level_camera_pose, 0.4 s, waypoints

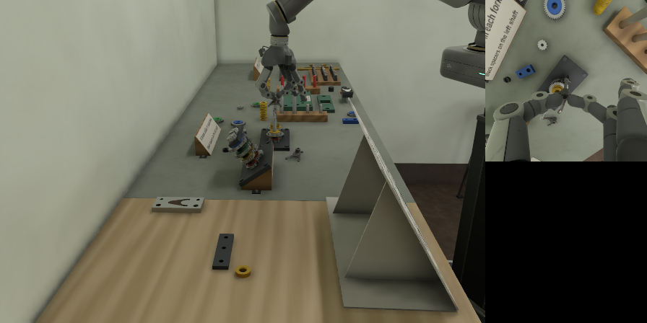R 103 410 1552, -5 100 0, 86 5 51, 7, tips 0 -18 159, 30 105 172, 0 12 160, -30 96 176. Base. Camera 552, -1 38 92, 100 3 0
R526603638495600500586505551007t500500500i500500500m500500500r500500500 B500500500

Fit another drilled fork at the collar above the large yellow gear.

R526611638494600500586505551000t500507496i500504497m500491494
